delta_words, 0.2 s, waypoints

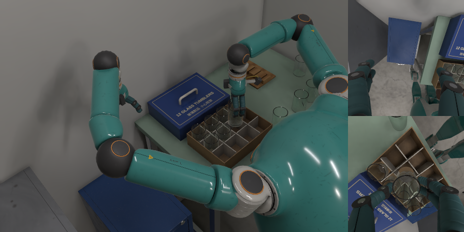R 144 1014 1011, 0 100 -2, 10 -2 -100, 48, tips 0 -33 145, 12 32 147, -12 33 147. L -241 893 855, 0 100 0, 71 0 71, 126, tips 0 75 145, 12 -74 147, -12 -74 147. Base. Camera 1968, -6 72 70, 100 8 0

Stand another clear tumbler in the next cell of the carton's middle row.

R right 2 down 12 tipaway 0 close 15t500511498i500492498m500490498 B500500500
